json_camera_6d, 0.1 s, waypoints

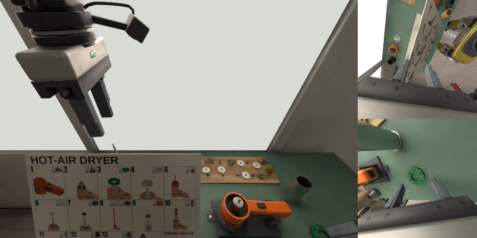R 448 316 390, -37 69 62, 92 34 17, 67. L -135 1 251, 0 80 61, 8 60 -79, 42. Base. Head 9 37. Camera 1358, 0 -80 -61
{"right": {"position": [0.448, 0.316, 0.390], "rotation": [0.098, -0.637, 0.765, 0.925, 0.342, 0.167], "gripper": 0.067}, "left": {"position": [-0.135, 0.001, 0.251], "rotation": [0.996, -0.051, 0.066, 0.084, 0.604, -0.793], "gripper": 0.042}, "base": [0.000, 0.000, 0.000], "head": [0.163, 0.651]}

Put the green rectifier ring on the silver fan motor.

{"right": {"position": [0.444, 0.316, 0.393], "rotation": [0.064, -0.634, 0.770, 0.953, 0.268, 0.142], "gripper": 0.067}, "left": {"position": [-0.136, 0.001, 0.250], "rotation": [0.996, -0.055, 0.065, 0.085, 0.606, -0.791], "gripper": 0.042}, "base": [0.000, 0.000, 0.000], "head": [0.163, 0.650]}
